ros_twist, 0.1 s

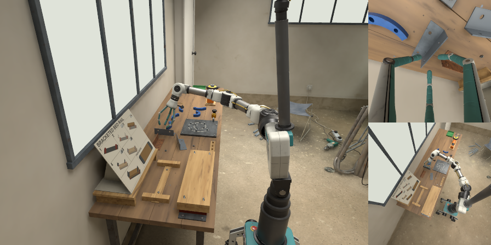R 764 -471 84, 35 21 -91, -1 97 22, 52, tips 0 -32 200, 28 16 200, -28 16 200. Base. Camera 336 1160 907, 15 -89 -43, -99 -17 0

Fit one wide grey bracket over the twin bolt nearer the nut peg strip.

twist: {linear: {x: 0.003, y: 0.003, z: -0.103}, angular: {x: 0.00, y: 0.00, z: 0.00}}
gripper: {position: 0.052}
thumb: {thumb_x: 0.000, thumb_y: 0.000, thumb_z: 0.000}
index: {index_x: 0.000, index_y: 0.000, index_z: 0.000}
middle: {middle_x: 0.000, middle_y: 0.000, middle_z: 0.000}
cmd_vel: {linear: {x: 0.000, y: 0.000}, angular: {z: 0.00}}
